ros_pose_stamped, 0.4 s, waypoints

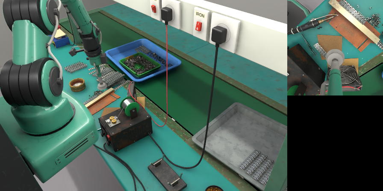R 417 287 156, 1 0 -100, 74 67 0, 40. Camera -89 -502 801, 55 57 -62, 67 -74 -9
pose: {position: {x: 0.4170, y: 0.2873, z: 0.1558}, orientation: {x: 0.405, y: 0.914, z: 0.001, w: 0.003}}
gripper: {position: 0.0400}

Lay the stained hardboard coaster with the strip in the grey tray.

pose: {position: {x: 0.4179, y: 0.2865, z: 0.0411}, orientation: {x: 0.405, y: 0.914, z: 0.001, w: 0.003}}
